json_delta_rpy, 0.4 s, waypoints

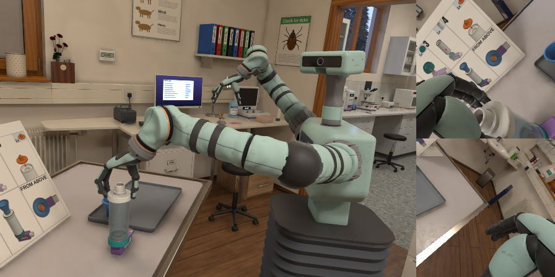R 381 -138 322, 0 0 -100, 100 0 0, 81, tips 13 -10 103, 18 89 104, 3 90 105. L 600 417 154, 0 2 -100, -100 -1 0, 47, tips 13 -7 104, 19 -67 105, 3 -67 105. Base. Camera 364 1076 471, 6 -97 -24, -99 -8 9

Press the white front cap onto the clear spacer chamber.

{"right": {"position": {"x": 0.0, "y": 0.0, "z": -0.1}, "rotation": {"roll": 0.1, "pitch": 0.0, "yaw": 0.0}}, "left": {"position": {"x": -0.2, "y": -0.3, "z": -0.5}, "rotation": {"roll": -0.2, "pitch": -0.1, "yaw": 0.0}, "grip": 0.66, "thumb": {"thumb_x": -0.3, "thumb_y": 3.6, "thumb_z": 0.0}, "index": {"index_x": 0.2, "index_y": -3.9, "index_z": 0.2}, "middle": {"middle_x": -0.2, "middle_y": -3.5, "middle_z": 0.2}}}
